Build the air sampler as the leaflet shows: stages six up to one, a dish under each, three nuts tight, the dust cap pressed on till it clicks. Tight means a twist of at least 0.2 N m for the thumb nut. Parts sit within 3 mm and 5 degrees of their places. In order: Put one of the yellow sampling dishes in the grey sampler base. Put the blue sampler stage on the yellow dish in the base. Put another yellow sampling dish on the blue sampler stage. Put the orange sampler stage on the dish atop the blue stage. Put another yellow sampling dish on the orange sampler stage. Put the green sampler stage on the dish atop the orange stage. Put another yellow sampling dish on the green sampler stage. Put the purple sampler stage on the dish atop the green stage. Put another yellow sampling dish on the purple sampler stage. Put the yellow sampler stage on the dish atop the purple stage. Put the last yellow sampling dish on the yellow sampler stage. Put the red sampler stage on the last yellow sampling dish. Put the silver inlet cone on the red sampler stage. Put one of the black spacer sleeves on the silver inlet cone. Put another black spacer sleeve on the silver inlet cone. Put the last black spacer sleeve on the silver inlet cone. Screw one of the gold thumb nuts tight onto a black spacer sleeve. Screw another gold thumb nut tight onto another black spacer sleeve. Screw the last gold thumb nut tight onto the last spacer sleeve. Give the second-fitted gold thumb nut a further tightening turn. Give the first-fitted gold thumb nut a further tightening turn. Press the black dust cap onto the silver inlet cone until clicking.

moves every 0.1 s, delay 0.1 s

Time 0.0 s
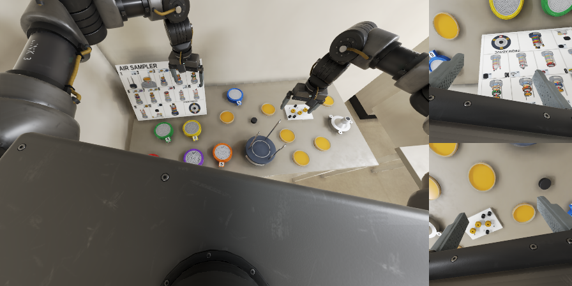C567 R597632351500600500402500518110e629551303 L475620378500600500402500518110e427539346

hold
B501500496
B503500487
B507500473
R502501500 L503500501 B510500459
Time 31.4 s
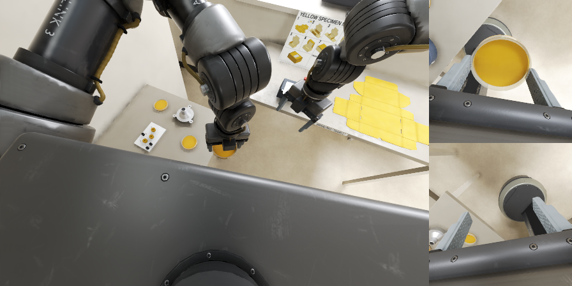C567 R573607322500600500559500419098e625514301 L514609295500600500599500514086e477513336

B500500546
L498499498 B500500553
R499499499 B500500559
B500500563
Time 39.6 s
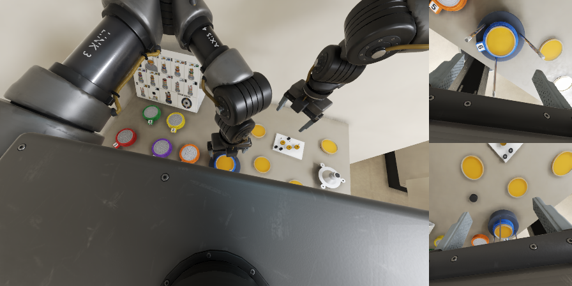C567 R573607322500600500559500419098e625514301 L517624295501600501599499512110e483527337

L470496543499492500500e446495518
L464513541499491500500
L462526533500491500500
L464536518500492500500
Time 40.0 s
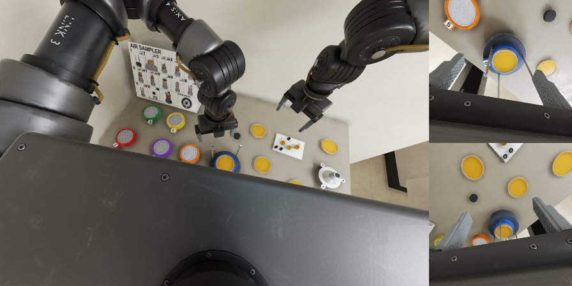C567 R573607322500600500559500419098e625514300 L505622311500600499597500523110e464523342

L466543507501492500500
L467546500501491500500
L467547499501491500500
L466547500500491500500e470541501
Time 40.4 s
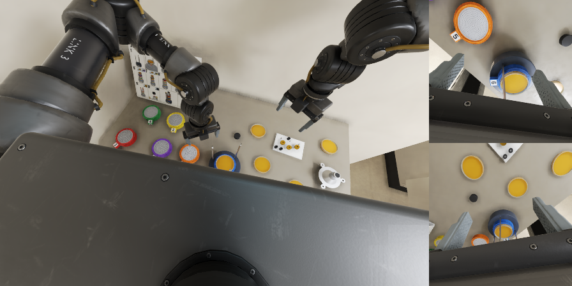C567 R573607322500600500559500419098e625514301 L491639314500600500594500534110e450538347

L466547501500491500500
L467545500500491500500
L470543498500492500500
L474536498500494500500
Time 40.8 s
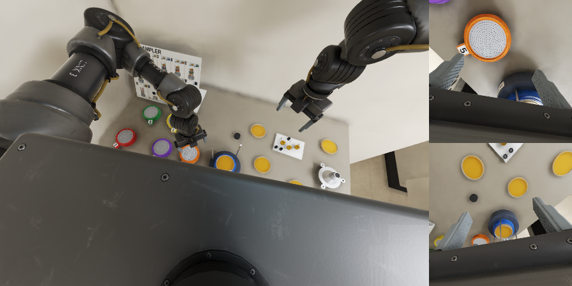C567 R573607322500600500559500419098e625514300 L478657314500600500589500545110e437555346

L478529499501495500500
L486518500501497500500
hold
hold
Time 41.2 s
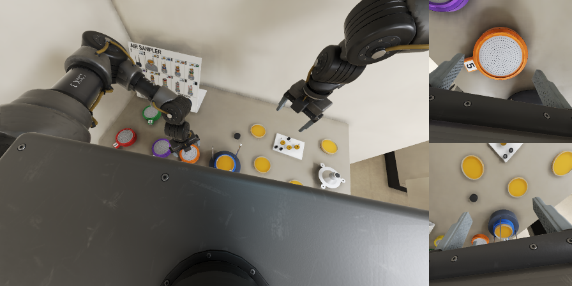C567 R573607322500600500559500419098e625514300 L471667313500600500586500551110e427565343

hold
hold
L502510498
L503521497
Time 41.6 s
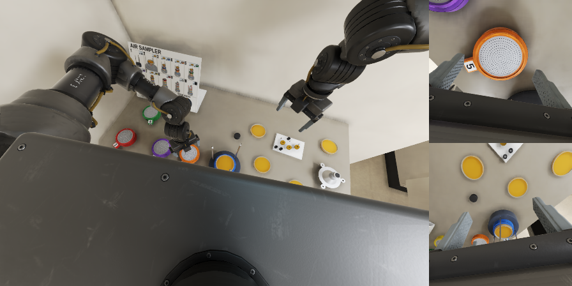C567 R573607322500600500559500419098e625514301 L471667313500600500586500551110e427566343

L502528497e496530490
L501529499
L500526499
L500520499
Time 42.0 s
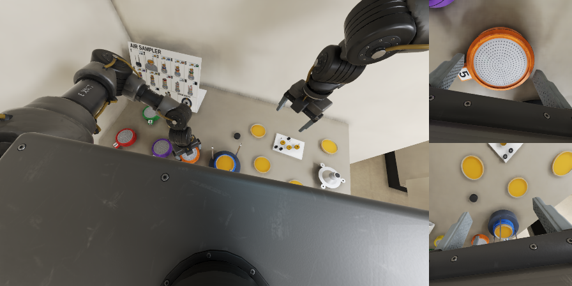C567 R573607322500600500559500419098e625514300 L472678313500600500586500551110e426575340

L500511500
hold
L500500500
L500499499500500500460
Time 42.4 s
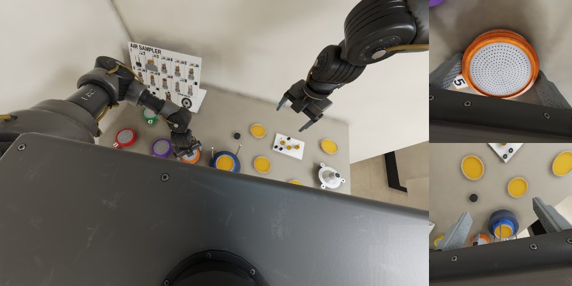C567 R573607322500600500559500419098e625514301 L472682313500600500586500551110e426579338

L500500499500500500460
L500500500500500500460
L500500500500500500490
L500500500500500500490
L500500500500500500490
L500498500
L500490500
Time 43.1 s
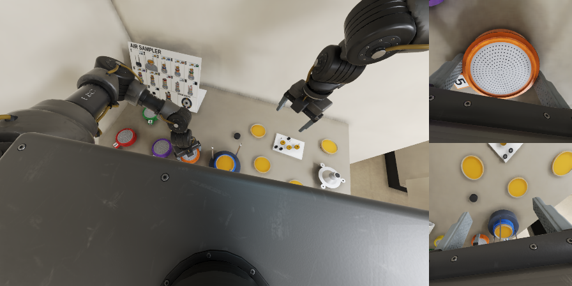C567 R573607322500600500559500419098e625514301 L472682312500600500586500551105e426579338

L501479500
L502465502500502500500
L504454504500504500500
L506448506500506500500e508457514
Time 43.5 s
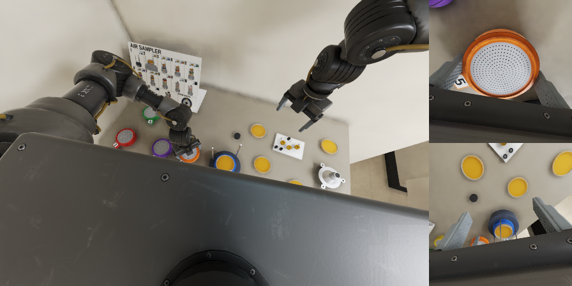C567 R573607322500600500559500419098e625514300 L472675313500600500587500550105e426574340

L508445507499506500500e511453512
L508444509499507501500e510450511
L509444509500507501500e509449509
L509444509500507500500e507447505
